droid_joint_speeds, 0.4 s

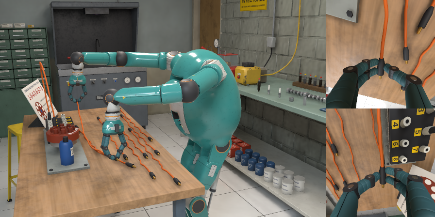R joints 95 48 -67 59 82 -98 35, 616 -258 179, 4 -13 -99, 100 -6 5, 9, tips 0 -9 144, 12 18 145, -12 18 146. L joints 75 64 -63 76 79 -87 41, 555 379 74, 3 13 -99, -98 -21 -6, 10, tips 0 15 145, 12 -12 147, -12 -12 146. Torso joints 471. Base. Camera 815 1664 595, -33 -91 -25, -94 35 -1

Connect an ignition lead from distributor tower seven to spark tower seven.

[0.00, 0.00, 0.00, 0.00, 0.00, 0.00, 0.00, 1.00, 0.000, 0.000, 0.000, 0.000, 0.000, 0.000, 0.000, 0.000, 0.000, -0.05, 0.35, 0.11, 0.46, 0.04, -0.02, 0.15, 1.00, 0.000, 0.000, 0.000, 0.000, 0.000, 0.000, 0.000, 0.000, 0.000, 0.000, 0.000, 0.000, 0.000]
